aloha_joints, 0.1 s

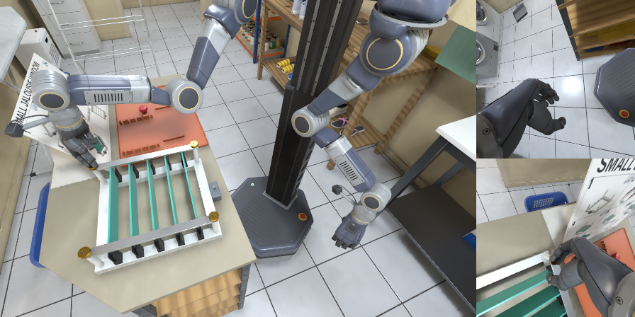R joints 2 55 26 55 -30 -101 62, 591 -336 1001, -1 46 -89, 5 -89 -46, 26, tips 15 26 125, 23 66 125, 6 67 125, -10 40 66, -21 39 59. L joints 87 -20 -9 85 10 -63 -82, 150 350 705, -42 0 -91, -91 0 42, 38, tips 15 -20 124, 21 -73 125, 4 -74 125, -12 -74 122, -28 -76 110. Torso joints 703. Base. Camera 678 265 1547, -51 -39 -77, -62 79 1
[1.514, -0.346, -0.162, 1.486, 0.169, -1.107, -1.435, 0.40, 0.015, -0.020, 0.124, 0.021, -0.073, 0.125, 0.004, -0.074, 0.125, -0.012, -0.074, 0.122, -0.028, -0.076, 0.110, 0.040, 0.964, 0.450, 0.952, -0.526, -1.756, 1.074, 0.27, 0.015, 0.026, 0.125, 0.023, 0.066, 0.125, 0.006, 0.067, 0.125, -0.010, 0.040, 0.066, -0.021, 0.039, 0.059, 0.703, 0.000, 0.000, 0.000]

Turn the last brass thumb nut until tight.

[1.513, -0.348, -0.164, 1.489, 0.166, -1.108, -1.430, 0.40, 0.015, -0.020, 0.124, 0.021, -0.074, 0.126, 0.004, -0.074, 0.125, -0.012, -0.074, 0.122, -0.028, -0.076, 0.110, 0.016, 1.013, 0.529, 0.858, -0.616, -1.789, 1.587, 0.39, 0.015, 0.026, 0.125, 0.025, 0.080, 0.127, 0.006, 0.075, 0.128, -0.010, 0.040, 0.066, -0.021, 0.040, 0.058, 0.702, 0.000, 0.000, 0.000]
